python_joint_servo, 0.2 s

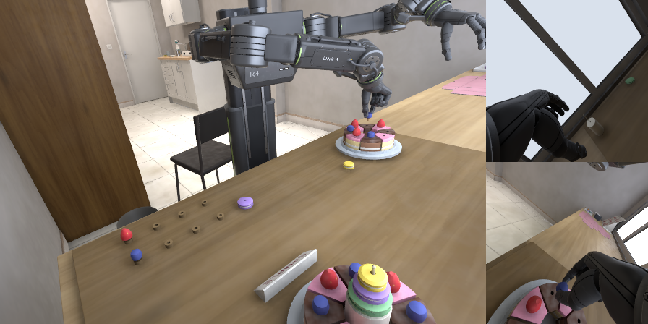R joints 90 -2 -101 80 115 -48 -33, 400 195 107, -7 -2 -100, -26 97 0, 6, tips 13 27 104, 13 53 105, 6 38 53, -9 36 47, -18 35 43. L joints 97 80 -87 122 51 -59 56, 543 332 271, 37 2 -93, -93 -5 -37, 60, tips 13 -3 105, 17 -76 105, 4 -75 105, -10 -76 102, -23 -77 91. Torso joints 683. Base. Camera 1001 -426 369, -85 28 -44, 36 93 -11
right.servo_j([1.573, -0.027, -1.767, 1.400, 2.015, -0.831, -0.580])
right.gripper.move(0.006)
right.move_thumb(0.013, 0.027, 0.104)
right.move_index(0.013, 0.053, 0.105)
right.move_middle(0.006, 0.038, 0.053)
right.move_ring(-0.009, 0.036, 0.047)
right.move_little(-0.018, 0.035, 0.043)
left.servo_j([1.700, 1.390, -1.515, 2.123, 0.888, -1.022, 0.975])
left.gripper.move(0.060)
left.move_thumb(0.013, -0.003, 0.105)
left.move_index(0.017, -0.076, 0.105)
left.move_middle(0.004, -0.075, 0.105)
left.move_ring(-0.010, -0.076, 0.102)
left.move_little(-0.023, -0.077, 0.091)
torso.move(0.683)
base.move(0.000, 0.000, 0.000)

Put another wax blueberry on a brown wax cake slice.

right.servo_j([1.548, -0.026, -1.751, 1.396, 1.981, -0.838, -0.571])
right.gripper.move(0.000)
right.move_thumb(0.014, 0.037, 0.101)
right.move_index(0.015, 0.044, 0.102)
left.servo_j([1.684, 1.390, -1.497, 2.123, 0.888, -1.024, 0.972])
